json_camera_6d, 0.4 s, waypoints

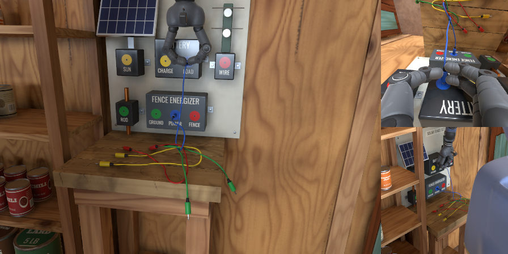R -11 -198 814, 2 87 49, -99 -4 12, 3, tips 0 -14 159, 15 9 160, -15 13 161. Camera 1093, 2 -96 -29
{"arm": {"position": [-0.011, -0.198, 0.814], "rotation": [-0.128, 0.484, -0.866, -0.992, -0.044, 0.122], "gripper": 0.003, "thumb": [0.000, -0.014, 0.159], "index": [0.015, 0.009, 0.160], "middle": [-0.015, 0.013, 0.161]}}

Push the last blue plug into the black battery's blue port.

{"arm": {"position": [-0.010, -0.201, 0.826], "rotation": [-0.128, 0.485, -0.865, -0.992, -0.044, 0.122], "gripper": 0.000, "thumb": [0.000, 0.005, 0.146], "index": [0.015, -0.005, 0.151], "middle": [-0.015, -0.004, 0.151]}}
